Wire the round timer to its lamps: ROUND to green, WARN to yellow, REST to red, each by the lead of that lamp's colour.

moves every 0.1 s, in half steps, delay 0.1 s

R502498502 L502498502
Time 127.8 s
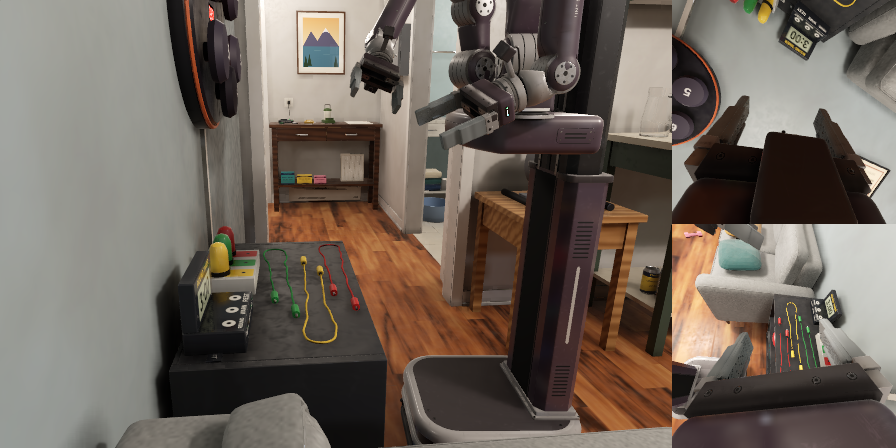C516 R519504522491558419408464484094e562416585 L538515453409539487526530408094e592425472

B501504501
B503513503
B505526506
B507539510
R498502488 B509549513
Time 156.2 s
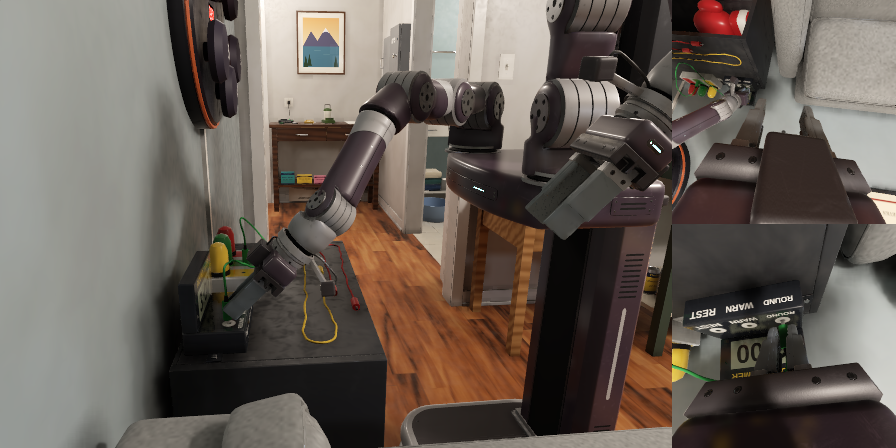C516 R455586424429570492512500401013e529502471 L557534376436577503495500400050e592435416

R503520503
R503528503
R503534503
R503532503
R503530503
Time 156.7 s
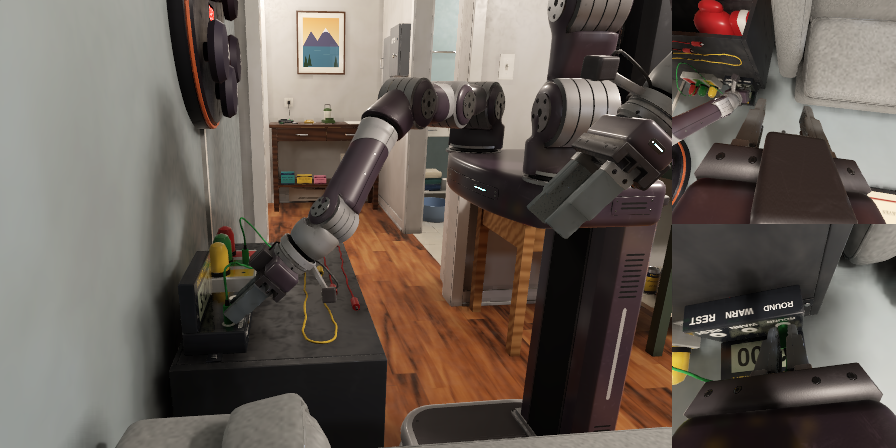C516 R455588424428568492511500401013e529505470 L557534376436577503495500400050e592435416

R503528503
R503526503
R501516502
R501506504
R499502502
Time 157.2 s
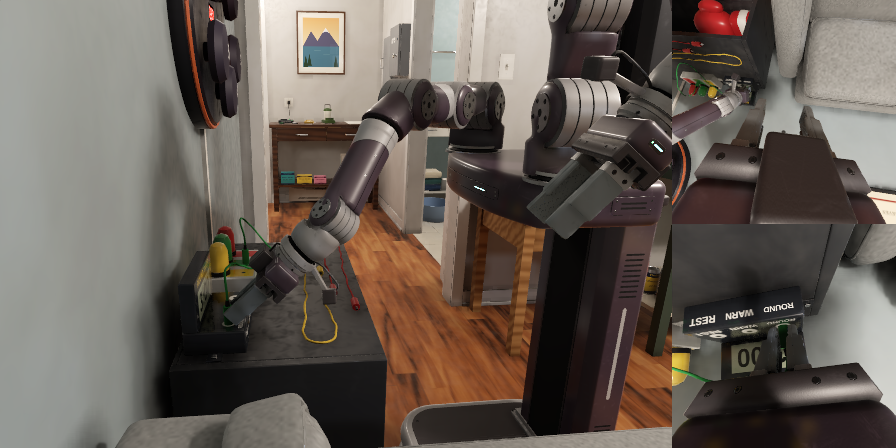C516 R455588424428569492511500401013e529505471 L557534376436577503495500400050e592435416

R499500502
hold
hold
R501498502500500500500
hold
hold
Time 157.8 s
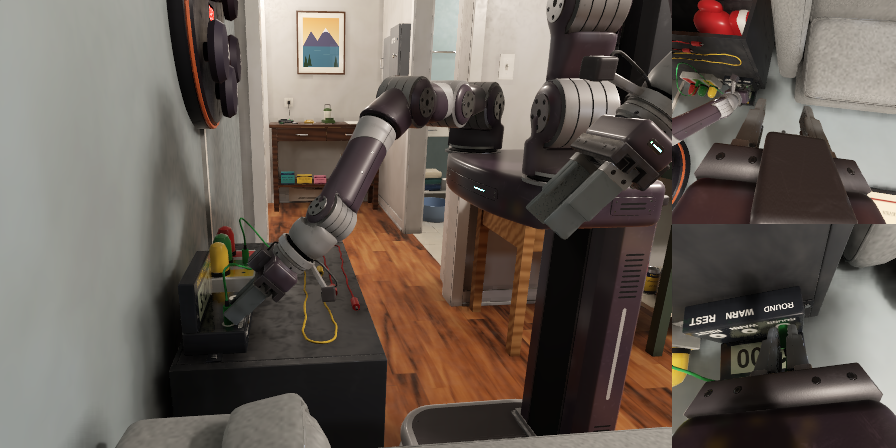C516 R455588424429570492512500401013e529504471 L557534376436577503495500400050e592435416

hold
R501498502500500500514
hold
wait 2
L501498504
R513490505501498498500 L494498517502502501500
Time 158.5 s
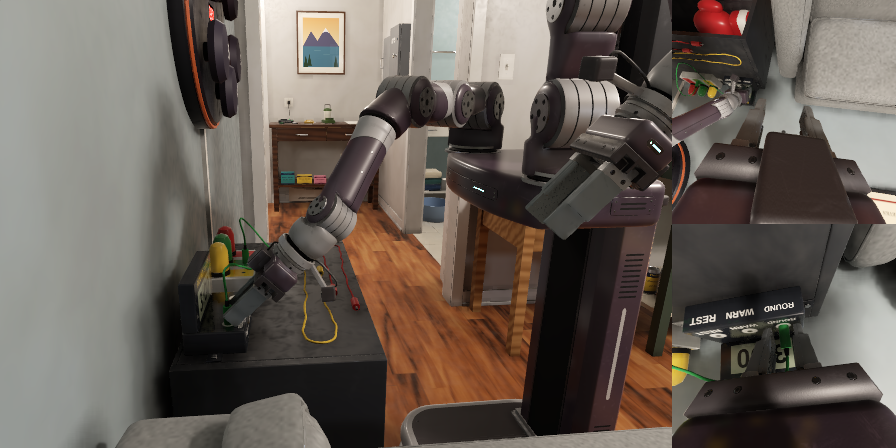C516 R455588424429570492512501401027e529504471 L557534376436577503495500400050e592435416

R528478511503498495500 L483498535504506501500
R550458532504498486500 L463500569506512502500
R570442556503500480500 L447502600510520503500
R577436578494504476500 L438502618512528501500
R576440590485512471523 L435504622513536499500e471496515
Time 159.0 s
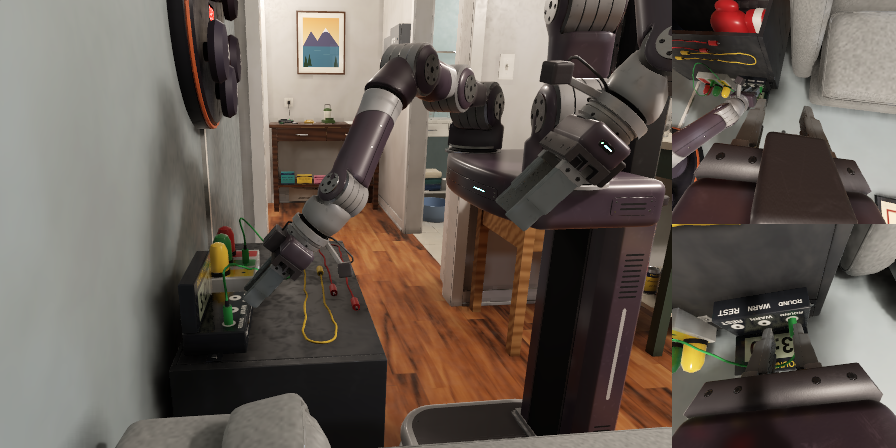C516 R467579432437577492513501401027e532480475 L547535392436576515484505401050e588434423

R571446599478520467500 L435508622511544499500e464500503
R566450602472526466500 L435512622509550498500e458504493
R562452605468532465500 L437514622508554500500
R559452608468538463500 L440516621506556500500
R558456610468542463500 L441518617504556499500
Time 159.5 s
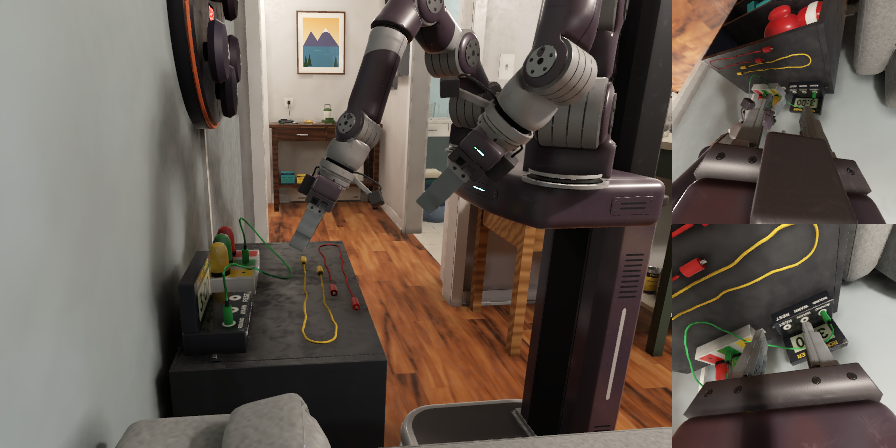C516 R483564457459589482489475404050e535453496 L529539424452575546444514418050e576435423

R556458612468546465500 L441520615502554501500
R554462611468552465500 L442522613501550502500
R553462613466558462500 L441526615501548504500
R550464610466560462500 L440530612500540506500
R546462609468562465500 L440532610500536506500
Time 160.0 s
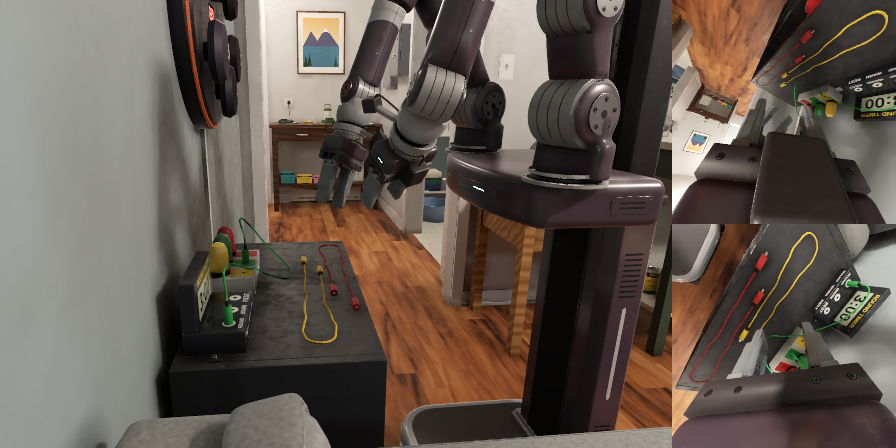C516 R496553486477592468439460431050e541438520 L513545455479575563413515453050e554442429

R543462606468566465500 L440534610502532509500
R538464601469568467500 L441538607502528509500
R533468595471568470500 L442544605502522509500
R531468595468568471500 L440548604501520511500
R528468592468566473500 L443552601503516511500
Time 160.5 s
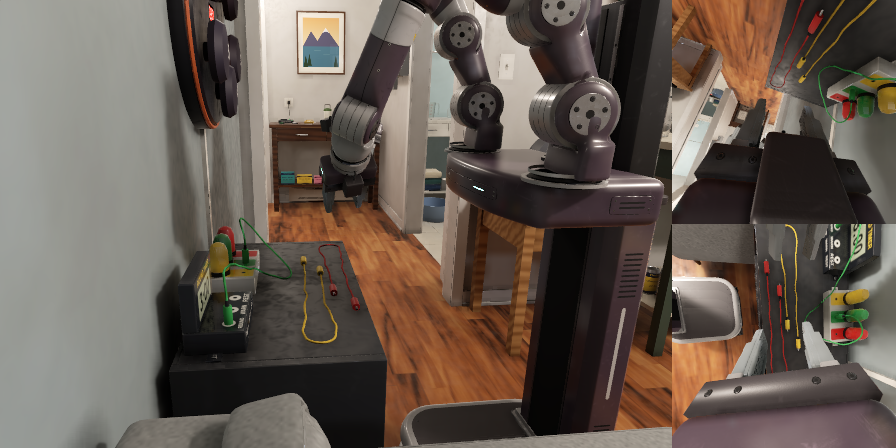C516 R505543514479586453404472492050e551432539 L497556484492574567403509478050e535456444

R528470592470568474500 L443558601503512511500
R525472587471564476500 L444566595503510511500
R522474580472558480500 L448576588505506512500
R519480563481542487500 L456584573504504509500
R512488540491526494500 L466586557504504507500
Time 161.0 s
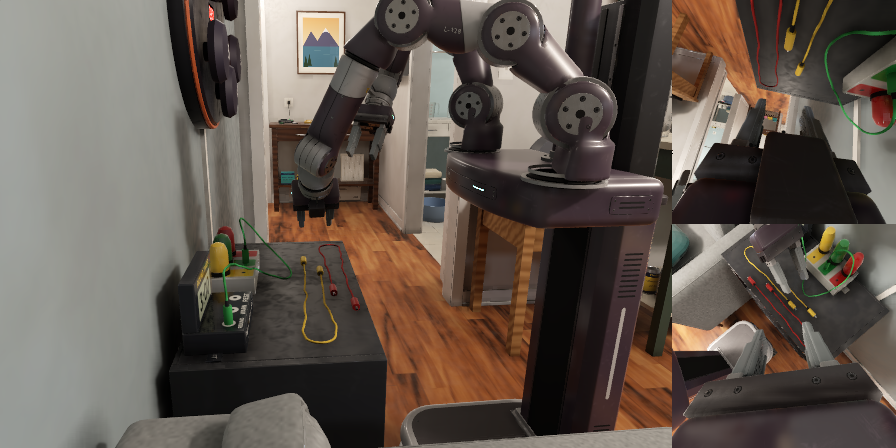C516 R512536537466577446413497550050e559431549 L482575510494572569401502489050e523479459

R507492520499514498500 L479570534
L491550512501500502500
L498524501
L500508500
hold
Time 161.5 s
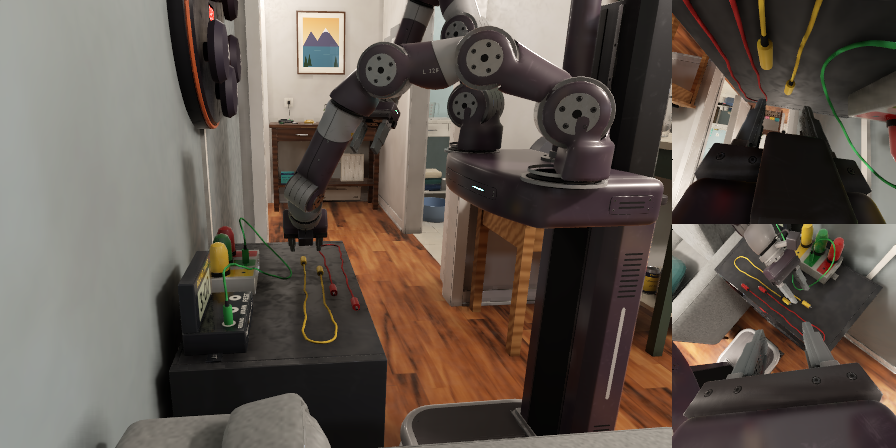C516 R513535541463576447418500557050e561431550 L478589516494571570400500491050e520491463

hold
hold
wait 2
R503498497 L501498496
hold
R501498496 L501498496
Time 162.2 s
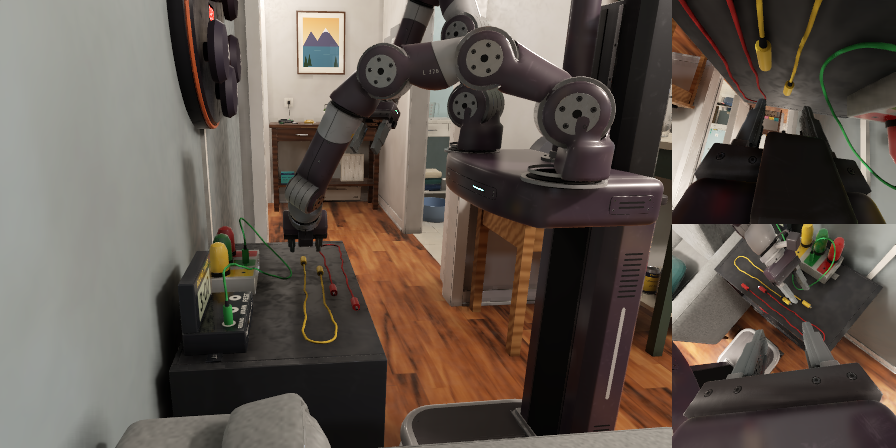C516 R513535541463577447418500557050e561431550 L478589516493571570400500491050e520492462

hold
hold
L501502504500500500471
L499510512
L494524521500498500500
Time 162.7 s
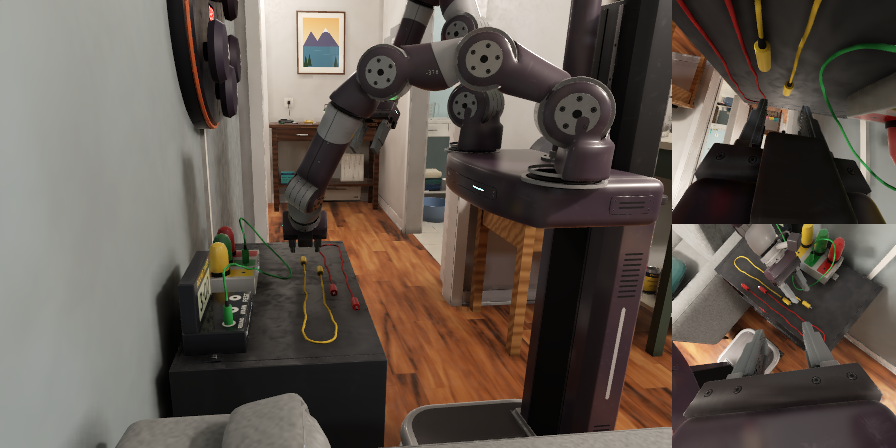C516 R513535541463577447418500557050e561431549 L478590517493571570400500491020e520493463

L493534525500496500500
L495534519
L499530512502498501500
L501520504502498501500
L502512501
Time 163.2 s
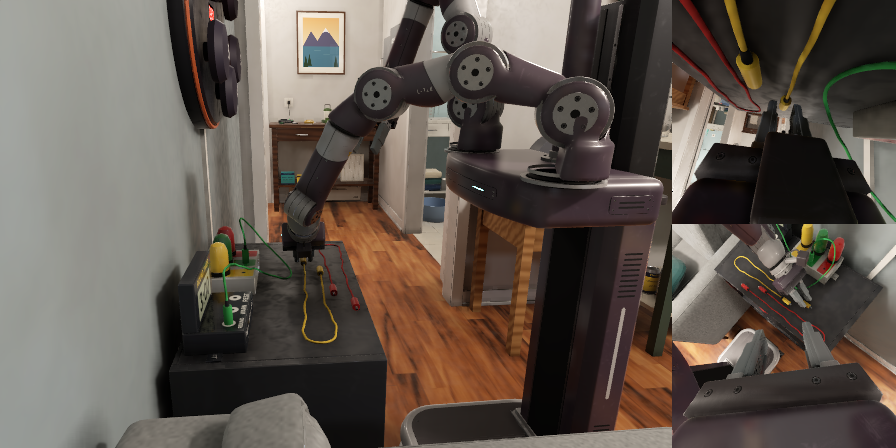C516 R513535541463577447418500557050e561431549 L476598522492571570401500489021e519502466

L501504498
hold
hold
L502498499500500500490
hold
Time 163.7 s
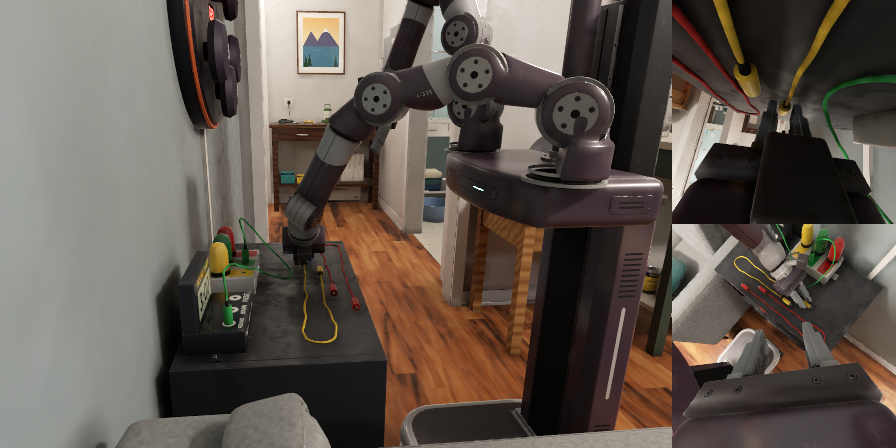C516 R513535541463577447418500557050e561431549 L476599521492571570401500489014e519503466

hold
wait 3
L501478496497502503493
L501456490494506509493
L501434471480516520493
L502422451467528533500
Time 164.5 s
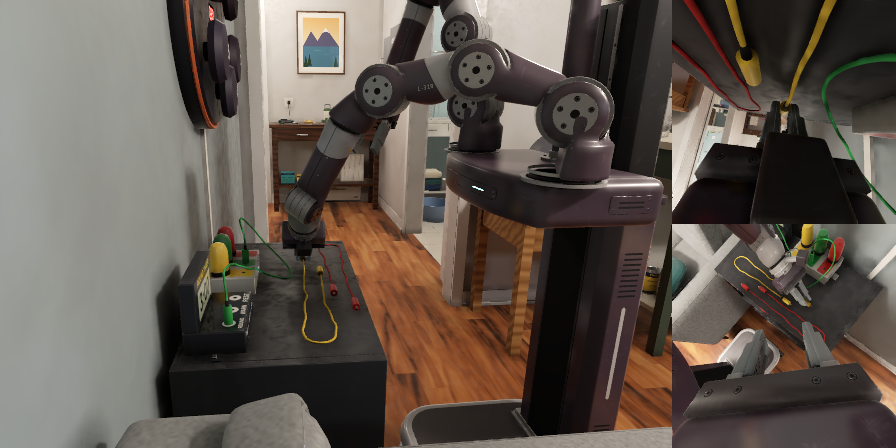C516 R513535541463577447418500557050e561431549 L476593520491573568400495492013e521493466

L503426435459534539500
L500438421454536540500
R502498499 L498450413453536539500
L496460406453536537500
L493468399451536537500
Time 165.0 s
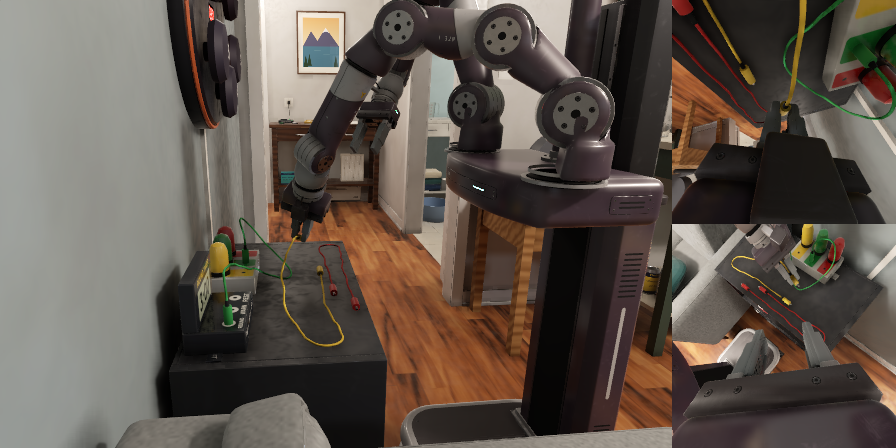C516 R513535541463576447418500557050e561431550 L476577501478589541411465529013e529470462

L492474395449538536500
L489480392450538532500
L485486384450538532500
L480494377448540532500
L475500376449540530500
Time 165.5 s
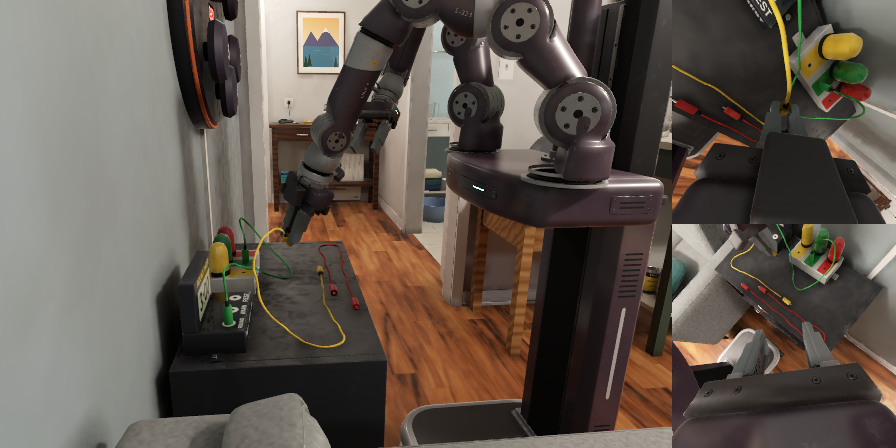C516 R513535541463576447418500557050e561431550 L472571472458590511441464573013e531461455

L465510371449540530500
L456520375449540530500
L445532395453538529500
L438538420462534527500
L451536450474524520500
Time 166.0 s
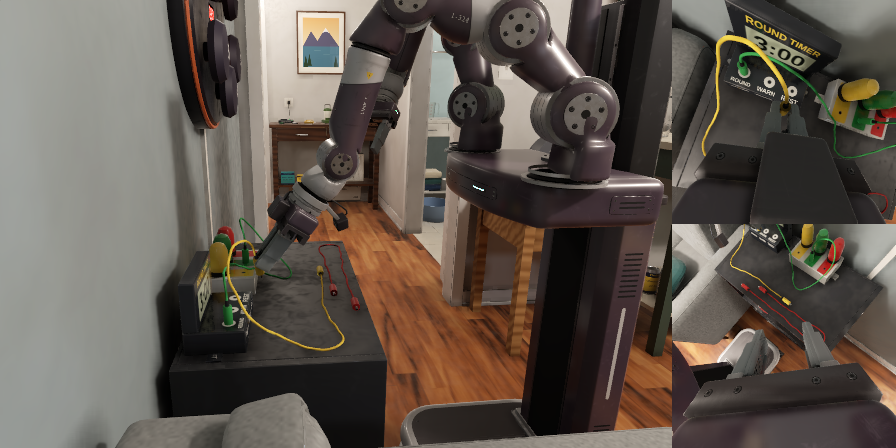C516 R513535541463577447418500557050e561431550 L460577442437577493479492597013e523471444

L469524477486514513500
L486510492
hold
L500500500499500502500
hold
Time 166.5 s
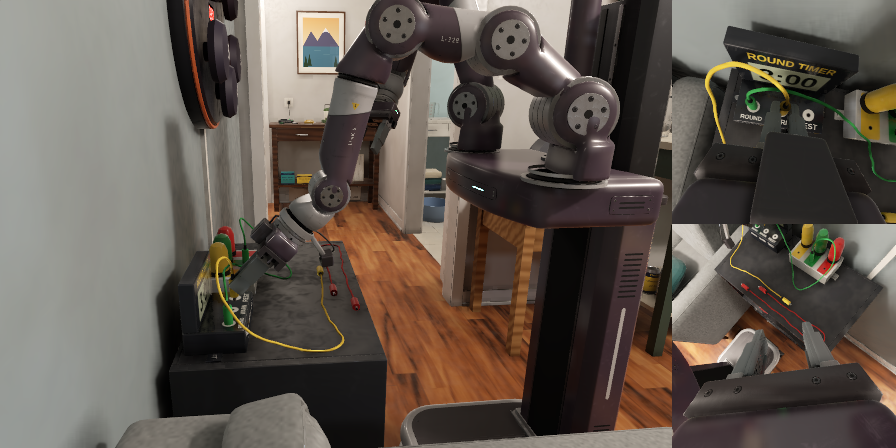C516 R513535541463577447418500557050e561431549 L453581437430571492488500599013e520477442

hold
hold
hold
L499506498
L496514499
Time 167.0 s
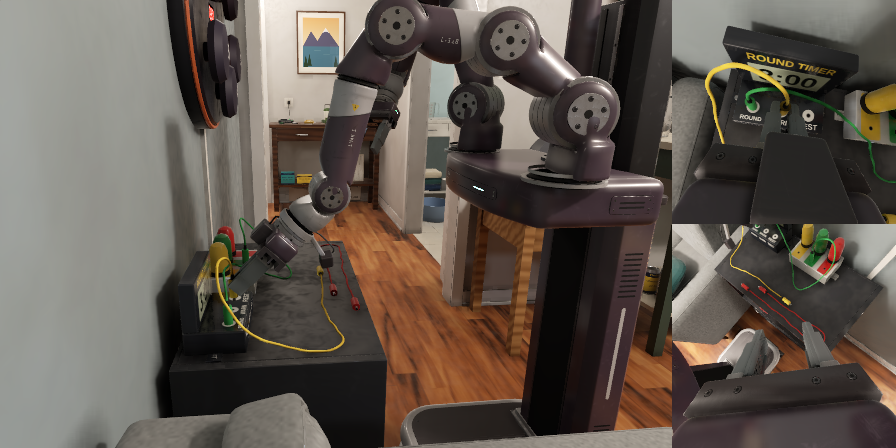C516 R513535541463577447418500557050e561431549 L453582437430571492488500599013e520477442

L496514499
L498514499
L501512498
L502510499
L504512499
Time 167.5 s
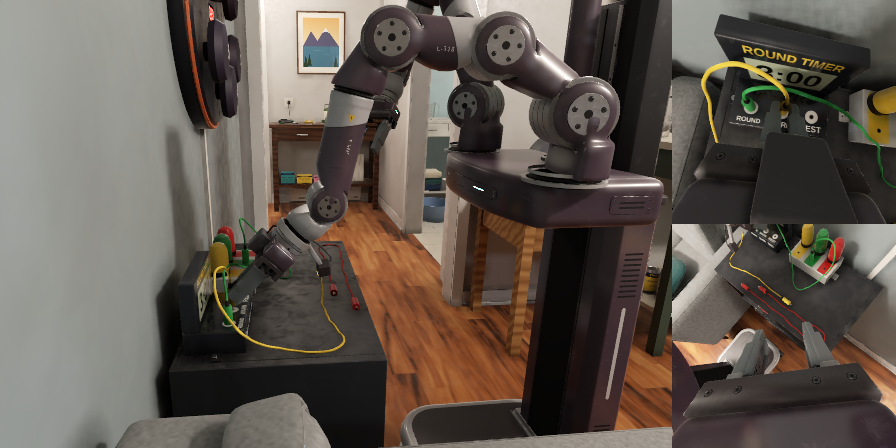C516 R513535541463577447418500557050e561431549 L452586437430570492488500599013e519481442

L504518499
L504522499
L506526500
L506530500
L506530500
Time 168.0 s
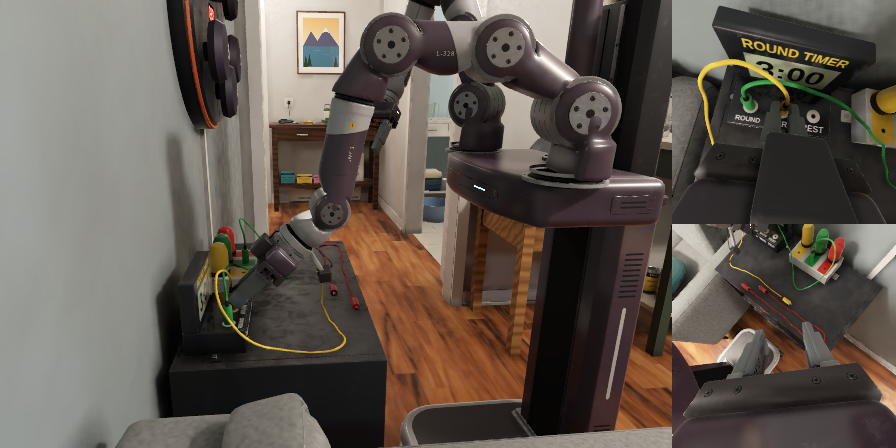C516 R513535541463576447418500557050e561431550 L452588437428568491488500599013e518484442

hold
L506524500
L504514499
L504504499
L502500499
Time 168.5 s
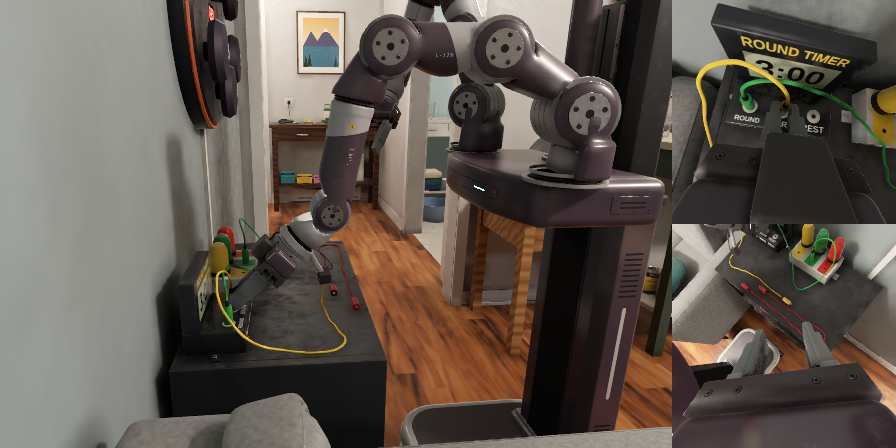C516 R513535541463577447418500557050e561431550 L452588437428569491488500599013e518483442

L502498499
hold
hold
L502498499501500498514
hold
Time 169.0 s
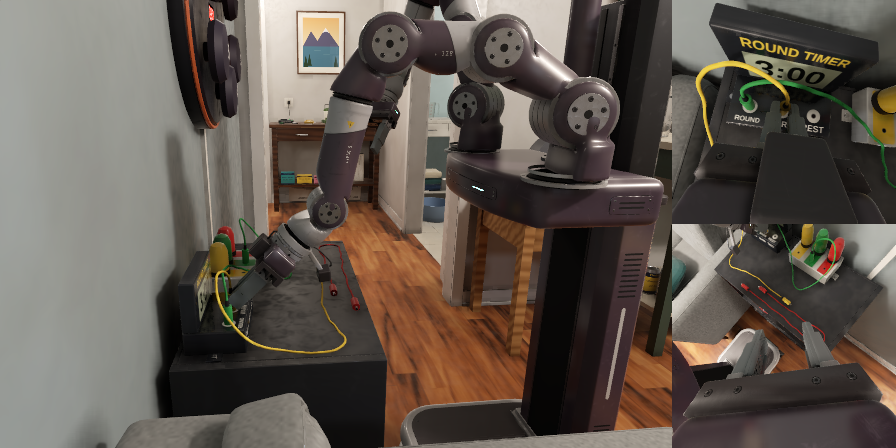C516 R513535541463577447418500557050e561431549 L452588437430571492488500599027e518483442

hold
hold
L510490503
L525480507501498496500
L546466522510490486500
